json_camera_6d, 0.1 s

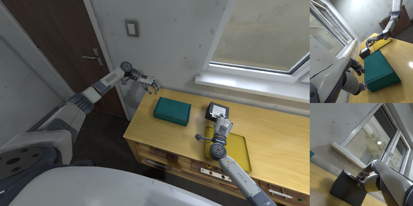R 396 93 646, 40 -25 88, 23 -90 -37, 0, tips 15 42 124, 24 53 127, 7 54 124, -10 41 57, -22 42 51. L -12 -73 697, 37 67 64, -91 11 41, 26, tips 15 -26 125, 24 -67 126, 6 -67 125, -10 -41 66, -21 -39 59. Base. Camera 630, 0 -66 -75
{"right": {"position": [0.396, 0.093, 0.646], "rotation": [-0.885, -0.352, 0.304, 0.232, -0.901, -0.367], "gripper": 0.000, "thumb": [0.015, 0.042, 0.124], "index": [0.024, 0.053, 0.127], "middle": [0.007, 0.054, 0.124], "ring": [-0.010, 0.041, 0.057], "little": [-0.022, 0.042, 0.051]}, "left": {"position": [-0.012, -0.073, 0.697], "rotation": [-0.202, 0.736, -0.646, -0.906, 0.110, 0.409], "gripper": 0.026, "thumb": [0.015, -0.026, 0.125], "index": [0.024, -0.067, 0.126], "middle": [0.006, -0.067, 0.125], "ring": [-0.010, -0.041, 0.066], "little": [-0.021, -0.039, 0.059]}, "base": [0.000, 0.000, 0.000]}

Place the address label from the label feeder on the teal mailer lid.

{"right": {"position": [0.394, 0.091, 0.639], "rotation": [-0.886, -0.349, 0.305, 0.232, -0.904, -0.359], "gripper": 0.000, "thumb": [0.017, 0.061, 0.116], "index": [0.020, 0.038, 0.121], "middle": [0.005, 0.045, 0.120], "ring": [-0.010, 0.043, 0.056], "little": [-0.021, 0.041, 0.052]}, "left": {"position": [-0.012, -0.073, 0.698], "rotation": [-0.202, 0.736, -0.647, -0.906, 0.110, 0.408], "gripper": 0.026, "thumb": [0.015, -0.025, 0.125], "index": [0.024, -0.067, 0.126], "middle": [0.006, -0.067, 0.125], "ring": [-0.010, -0.041, 0.067], "little": [-0.021, -0.039, 0.059]}, "base": [0.000, 0.000, 0.000]}
